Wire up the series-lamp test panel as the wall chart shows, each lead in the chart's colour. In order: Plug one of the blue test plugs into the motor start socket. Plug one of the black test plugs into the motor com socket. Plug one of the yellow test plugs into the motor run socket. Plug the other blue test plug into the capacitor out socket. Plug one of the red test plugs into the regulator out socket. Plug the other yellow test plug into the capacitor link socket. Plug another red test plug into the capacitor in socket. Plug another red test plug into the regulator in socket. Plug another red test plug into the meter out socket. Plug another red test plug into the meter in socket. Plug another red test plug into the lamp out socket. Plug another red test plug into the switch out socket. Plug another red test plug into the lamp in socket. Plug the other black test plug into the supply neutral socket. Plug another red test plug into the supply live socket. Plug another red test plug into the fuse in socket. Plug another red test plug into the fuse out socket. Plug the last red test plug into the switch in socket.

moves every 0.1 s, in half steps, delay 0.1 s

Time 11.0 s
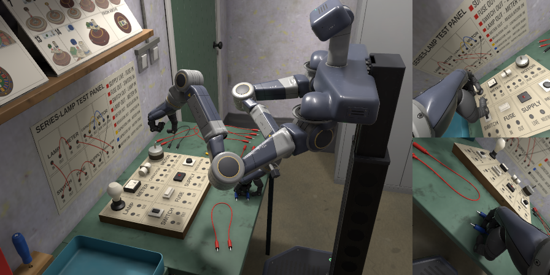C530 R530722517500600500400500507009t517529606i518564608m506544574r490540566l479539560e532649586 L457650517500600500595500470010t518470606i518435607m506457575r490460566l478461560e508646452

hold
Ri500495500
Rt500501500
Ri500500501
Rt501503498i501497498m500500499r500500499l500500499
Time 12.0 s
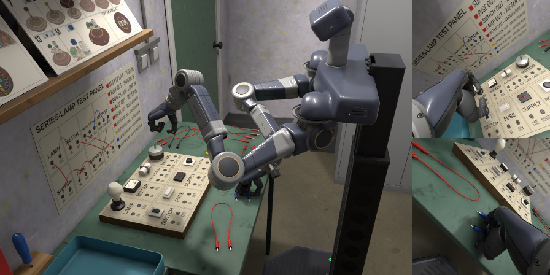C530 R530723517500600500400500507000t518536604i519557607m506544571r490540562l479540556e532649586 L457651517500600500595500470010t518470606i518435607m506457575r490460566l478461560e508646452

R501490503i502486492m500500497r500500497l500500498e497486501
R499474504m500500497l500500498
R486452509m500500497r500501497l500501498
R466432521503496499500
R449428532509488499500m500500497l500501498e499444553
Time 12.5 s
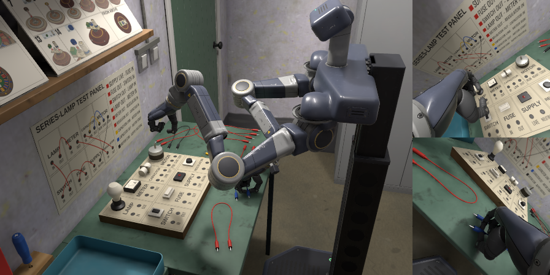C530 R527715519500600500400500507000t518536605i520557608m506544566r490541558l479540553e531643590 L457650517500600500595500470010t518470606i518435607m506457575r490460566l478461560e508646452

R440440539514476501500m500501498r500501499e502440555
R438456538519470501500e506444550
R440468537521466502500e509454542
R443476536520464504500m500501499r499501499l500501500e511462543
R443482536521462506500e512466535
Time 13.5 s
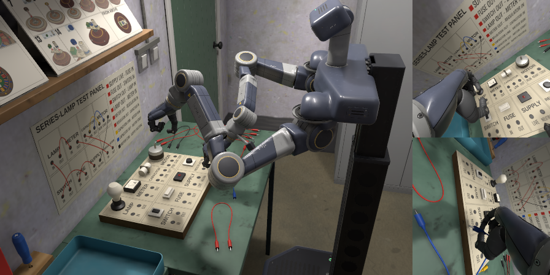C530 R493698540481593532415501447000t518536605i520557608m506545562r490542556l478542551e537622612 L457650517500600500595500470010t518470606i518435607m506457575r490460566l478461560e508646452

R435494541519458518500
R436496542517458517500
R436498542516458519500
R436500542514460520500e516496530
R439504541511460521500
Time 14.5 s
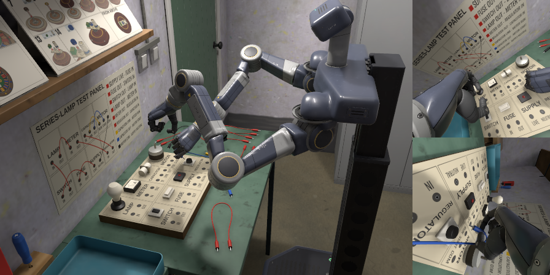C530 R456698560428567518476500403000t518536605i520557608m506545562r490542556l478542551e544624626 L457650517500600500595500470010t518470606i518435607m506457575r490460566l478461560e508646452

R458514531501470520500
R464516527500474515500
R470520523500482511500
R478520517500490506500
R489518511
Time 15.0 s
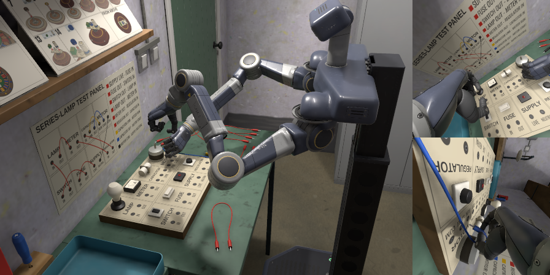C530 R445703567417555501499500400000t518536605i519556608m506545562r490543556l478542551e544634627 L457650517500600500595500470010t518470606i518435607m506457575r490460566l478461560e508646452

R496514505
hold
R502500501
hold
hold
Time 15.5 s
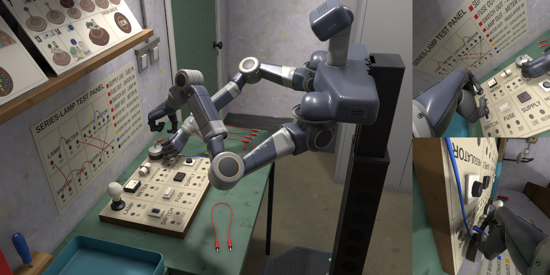C530 R444705568416555500499500400000t518536605i519556608m506545562r490543556l478542551e543636626 L457650517500600500595500470010t518470606i518435607m506457575r490460566l478461560e508646452

R503496499
R503492499
R503492497
R504496495
R506500496500498500500
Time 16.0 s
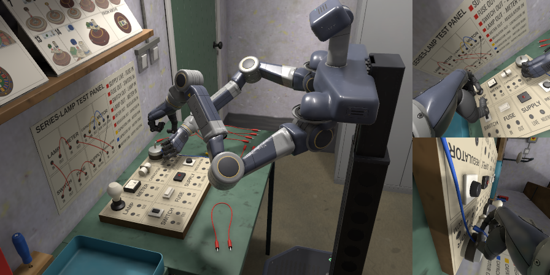C530 R444704568416555501499500400000t518536605i519556608m506545562r490543556l478542551e543635626 L457651517500600500595500470010t518470606i518435607m506457575r490460566l478461560e508646452

R507502498
R507502503
R509502504
R507504503
R506506502
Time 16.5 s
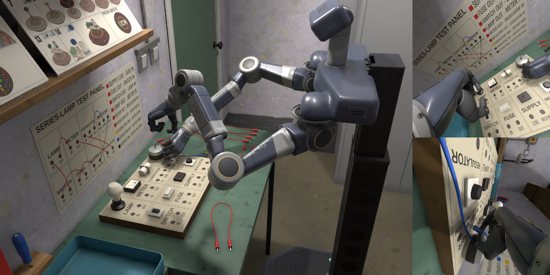C530 R445705567416555500500500400000t518536605i519556608m506545562r490543556l478542551e544636627 L457650517500600500595500470010t518470606i518435607m506457575r490460566l478461560e508646452

R504506501
hold
hold
hold
R508502501501506496500t501513494i503487492
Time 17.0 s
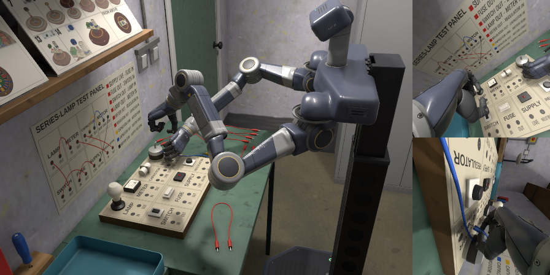C530 R445706567416555500500500400000t518536605i518556608m506545562r490543556l478542551e544636627 L457650517500600500595500470010t518470606i518435607m506457575r490460566l478461560e508646452

R514500503501512492500t501511495i502488493
R516500502500516489500t501510495i502489494
R517500505498518489500
R516494504498518489500t502509495i498491494
R516496502499520487500t502509496i502490495
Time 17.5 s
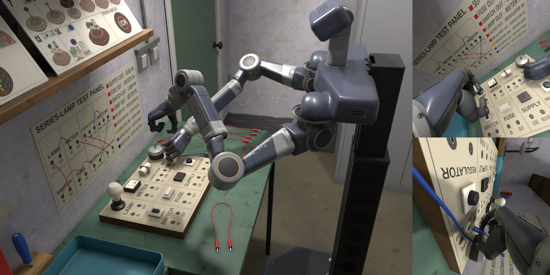C530 R448706568422562510487500401000t517536606i518556608m506545562r490543556l478542551e544630627 L457651517500600500595500470010t518470606i518435607m506457575r490460566l478461560e508646452

R516498498497520486500i502491495
R516498498496520488500
R511498500498514493500t502508496
hold
hold
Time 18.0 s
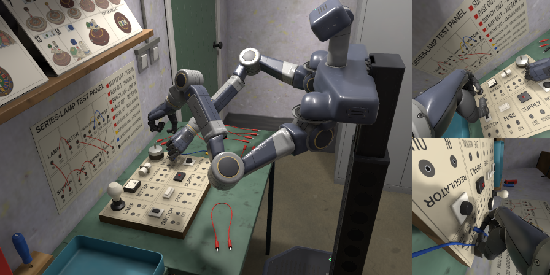C530 R451706569431569520472500404000t517536606i519556608m506545562r490543556l478542551e543625624 L457650517500600500595500470010t518470606i518435607m506457575r490460566l478461560e508646452

Rt501508496
hold
R503498499
hold
R503500499
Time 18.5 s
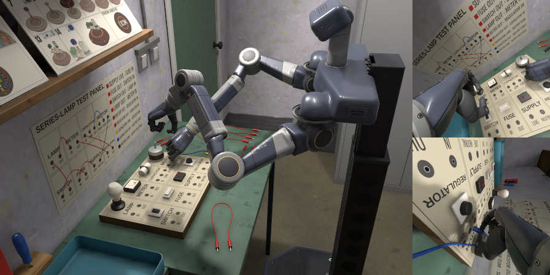C530 R451706568431569520472500404000t517536606i519556608m506545562r490543556l478542551e543625624 L457650517500600500595500470010t518470606i518435607m506457575r490460566l478461560e508646452

hold
hold
hold
R496494500500492504500t502512493i502488492m500499501r500500501
R488490497503484510500t502515491i502485490
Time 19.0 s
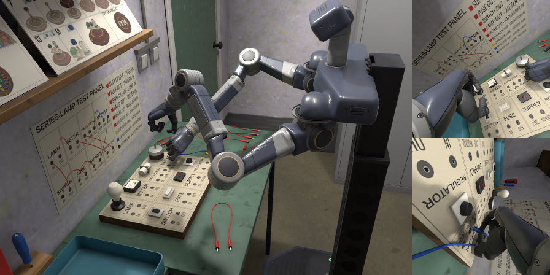C530 R450705568429568519474500403000t517536606i519556608m506545563r490543556l478542551e543625624 L457650517500600500595500470010t518470606i518435607m506457575r490460566l478461560e508646452

R486492499503482510500i503485490
R486494497502482511500t502515491r500500499
R486498497502482511500m500501499
R486504499502482511500
R486506499499480513500
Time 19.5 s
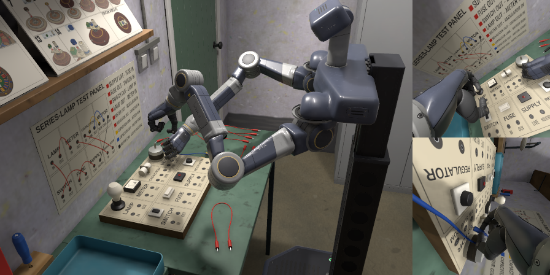C530 R445705567421560507491500400000t517536606i518556608m506545563r490543556l478542551e542630624 L457650517500600500595500470010t518470606i518435607m506457575r490460566l478461560e508646452

R487508499500482511500
R493506502500490506500
hold
hold
hold
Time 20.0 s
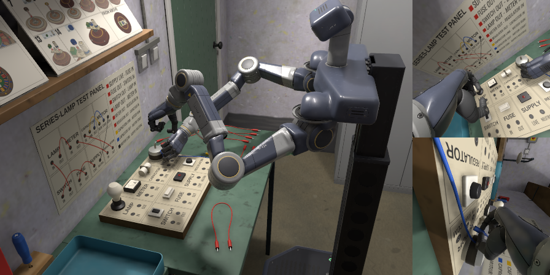C530 R443706566417556500500500400000t517536606i519556608m506545562r490543556l478542551e542635624 L457650517500600500595500470010t518470606i518435607m506457575r490460566l478461560e508646452

R500496500
R502492501
R504494500
R508496501
R508500501
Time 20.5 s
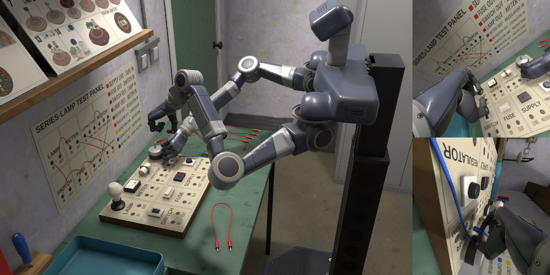C530 R444705566417557500500500400000t517536606i519556608m506545562r490543556l478542551e542634625 L457651517500600500595500470010t518470606i518435607m506457575r490460566l478461560e508646452

R506502502
R507502503
R509502504
R509506504
R507510503
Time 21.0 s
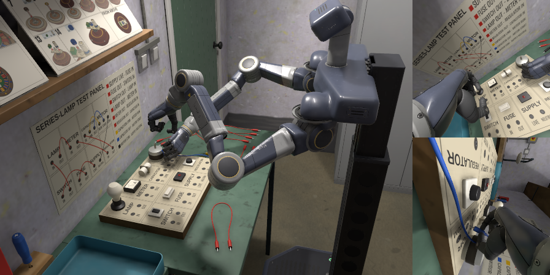C530 R445705567417556500500500400000t516536606i519556608m506545562r490543556l478542551e543635626 L457650517500600500595500470010t518470606i518435607m506457575r490460566l478461560e508646452

hold
hold
R506498502
R506490502
R502490501
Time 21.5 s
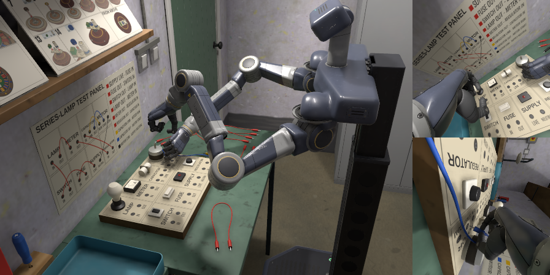C530 R445705567418557500499500400000t517536605i519556608m506545562r490543556l478542551e543634626 L457651517500600500595500470010t518470606i518435607m506457575r490460566l478461560e508646452

R500492496
R501500496
R504504500
R507504503
R511504504
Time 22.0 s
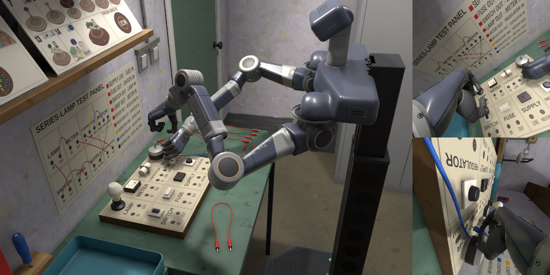C530 R445705567417556500500500400000t517536605i518556608m506545562r490543556l478542551e543634627 L457650517500600500595500470010t518470606i518435607m506457575r490460566l478461560e508646452

R509506504
R507508503
R506508502
hold
hold
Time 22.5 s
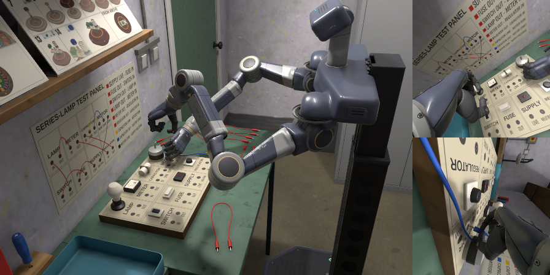C530 R446705567417556500500500400000t516536605i518556608m506545562r490543556l478542551e544635627 L457650517500600500595500470010t518470606i518435607m506457575r490460566l478461560e508646452

R504498501
R504490501
R498490499
R493492497
R497500497
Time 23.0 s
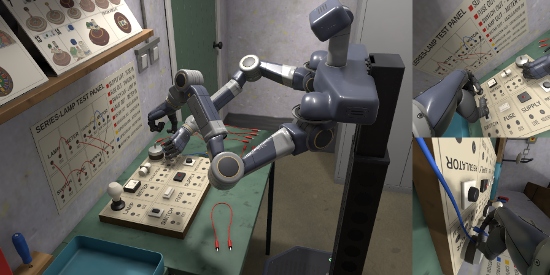C530 R445704567417556500499500400000t517536605i518556608m506545562r490543556l478542551e543633626 L457650517500600500595500470010t518470606i518435607m506457575r490460566l478461560e508646452

R502504501
R507506503
R511504504
R511506504
R507510503
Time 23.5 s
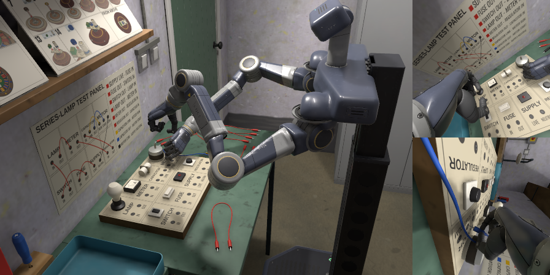C530 R446705567417556500500500400000t517536605i518556608m506545562r490543556l478542551e544635627 L457650517500600500595500470010t518470606i518435607m506457575r490460566l478461560e508646452

hold
hold
hold
R509506504501508496500t503513494i503486492
R515504506500516489500t503511495i503488493
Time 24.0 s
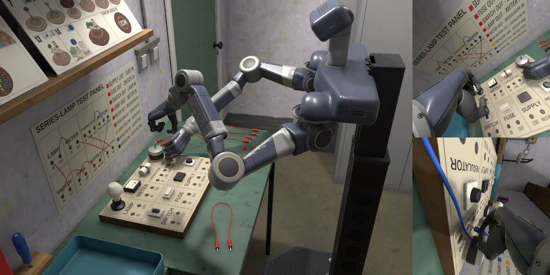C530 R446705567418557502497500400000t516536605i518556608m506545562r490543556l478542551e544634627 L457651517500600500595500470010t518470606i518435607m506457575r490460566l478461560e508646452

R517502505500522485500
R520504504500524485500t502510495i502489493
R523504502498526484500
R522504504496526483500t502509495i502489493
R514504503498518489500t502509496
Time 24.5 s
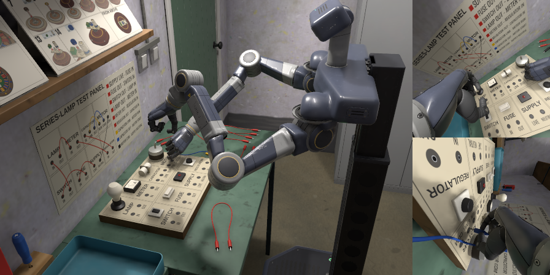C530 R451705568429568518475499403000t516536606i518557609m506545562r490543556l478542551e543626625 L457650517500600500595500470010t518470606i518435607m506457575r490460566l478461560e508646452

R507504503i502489494
hold
Ri502490494
Rt502511495i502488493m500499501
R506510502t503517490i504483488r500500501l501499500
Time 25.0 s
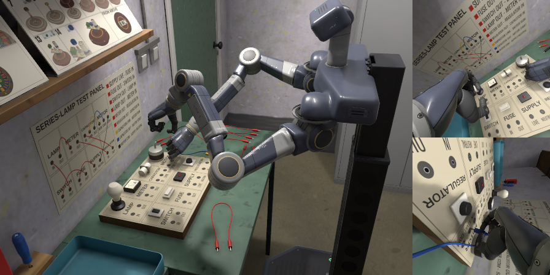C530 R451705568431569520472500404000t517536606i518557609m506545563r490543556l478542551e543624624 L457650517500600500595500470010t518470606i518435607m506457575r490460566l478461560e508646452

R507516503t504521487i505479485
R507520505
R509522506r500500499
R508522507i505478484l500501500
Rm500501499
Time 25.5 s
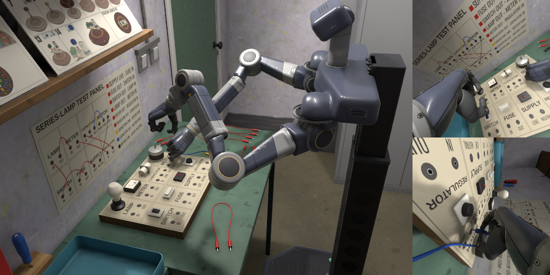C530 R452707568430569519473499404000t515537605i518558609m506545563r490543556l478541551e543627625 L457650517500600500595500470010t518470606i518435607m506457575r490460566l478461560e508646452

R505520509
R504522506
R504522506
R506522507
R507522505
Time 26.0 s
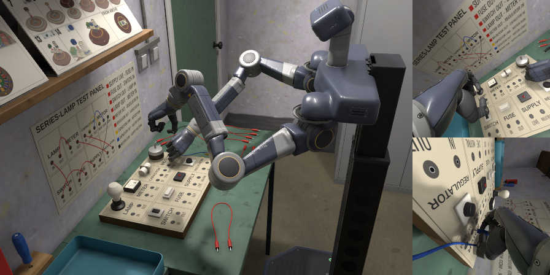C530 R451708568430569519472499404000t514537605i518557609m506545562r490543556l478542551e543628625 L457650517500600500595500470010t518470606i518435607m506457575r490460566l478461560e508646452

R507524505
R507522503
hold
hold
hold
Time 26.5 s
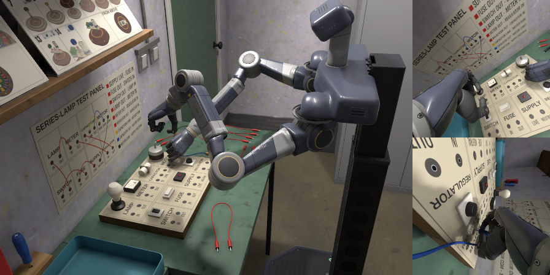C530 R451709568430569520472499404000t514537605i518557609m506545562r490543556l478542551e542628625 L457650517500600500595500470010t518470606i518435607m506457575r490460566l478461560e508646452

R510500506t506519488i505479485
R515484510501500496500t506518489i504480486
R522468520497500490500t505517490i504481487
R530460529494500483500i504482488
R530470529495500481500t504517490 L504498500
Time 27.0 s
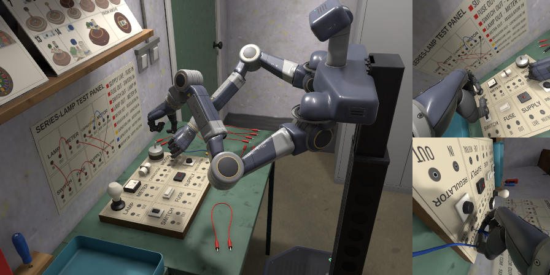C530 R456704572436575518472500404000t516536606i519557609m506545562r490543556l478542551e544615622 L457650517500600500595500470010t518470606i518435607m506457575r490460566l478461560e508646452

R523484524495500481500t504516490i504483488
R518496520493500480500i504483489e499468474
R518500520494500478500e501490496
R527508530493500474500t503516491e503500508
R536514540492500467500e504508512
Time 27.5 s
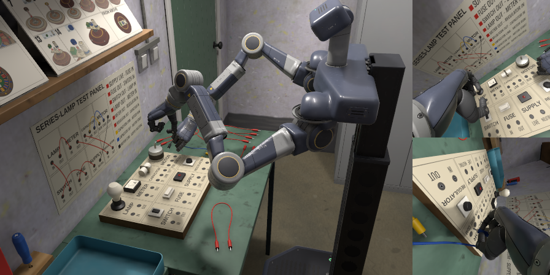C530 R462703578453587513473499404000t516536606i518556609m506545562r490543556l478542551e545606619 L457651517500600500595500470010t518470606i518435607m506457575r490460566l478461560e508646452

R542524542489500461500e500522517
R539534543490502460500e495536517
R535540537490502464500e491548518
R531546531491500468500e491558518
R523548524494500478500e495560519
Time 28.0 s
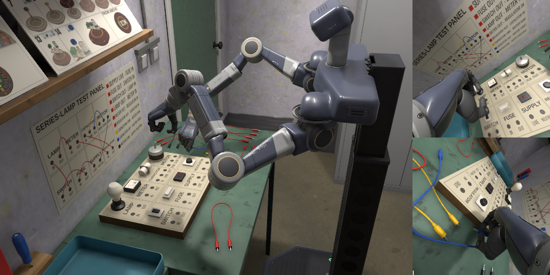C530 R473713589485599504472500404000t516536606i518556609m506545562r490543556l478542551e545616624 L457651517500600500595500470010t518470606i518435607m506457575r490460566l478461560e508646452

R518548515496500488500e496556516
R512536509e497544512
R506524502e500528506
R503510499e497516501
R504506500
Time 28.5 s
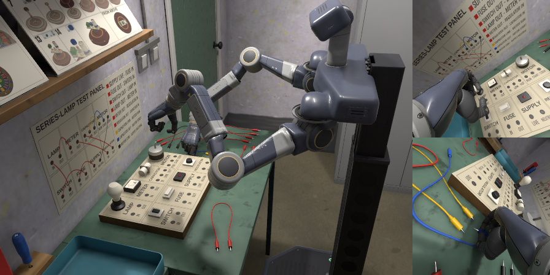C530 R475721591490599503472500404000t516536606i518556609m506545562r490543556l478542551e545625627 L457650517500600500595500470010t518470606i518435607m506457575r490460566l478461560e508646452

hold
hold
R504504500t502508496i502491495
R504502500t500500501i500499500e501508503
Rt500498500i500501500e500512504
R504502500500500500500t500497500i499503500
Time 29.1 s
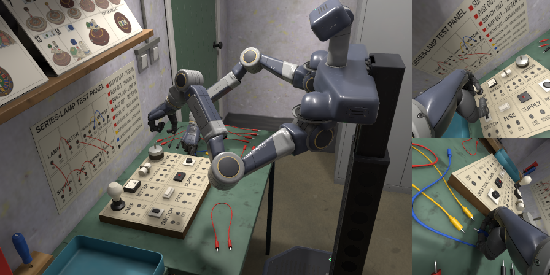C530 R475721591490599503472500404001t516535607i518557609m506545562r490543556l478542551e545625628 L457651517500600500595500470010t518470606i518435607m506457575r490460566l478461560e508646452

R503498499t500496501i499504500e502510505
R503492499t500493500i499508499m500499503r500499502l500499501e502510507
R502488501t501496500i499506499m500498507r500497503l501498505e504504506
R502482501m500498507r500498506l500499503e504500506
R504474501i500502500m500499507r500499504l501498503e507496509
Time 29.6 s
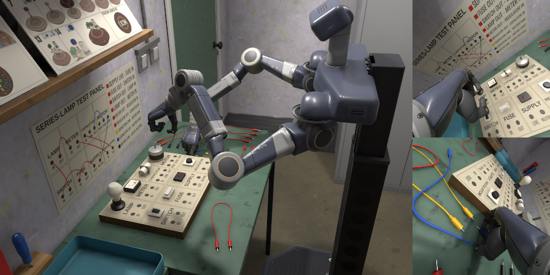C530 R475720591490600503472500404010t516529607i517565608m506543569r490540560l478540555e547626630 L457650517500600500595500470010t518470606i518435607m506457575r490460566l478461560e508646452

R505474509t501501500m500500505l501498503e512496513
R505480510i500499500r500500502e508504512
R503486508t501500500r500500502l500500502e507506509
Rm500500501r500500502l500500502
Rr500500502
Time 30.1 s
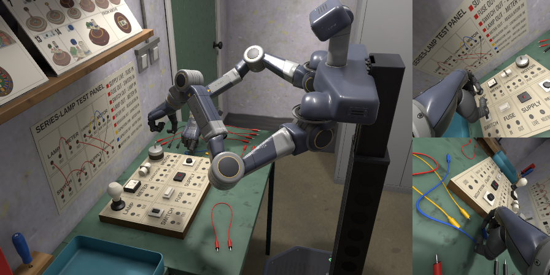C530 R475715593490599503472500404009t518529607i517565608m506543573r490540564l479539558e549625633 L457651517500600500595500470010t518470606i518435607m506457575r490460566l478461560e508646452

Rr500500502
hold
Rt499496500i499504500
R503496499t499488501i499512499
Rt497485507i497520510e501508503
R502492501t498483514i498521517
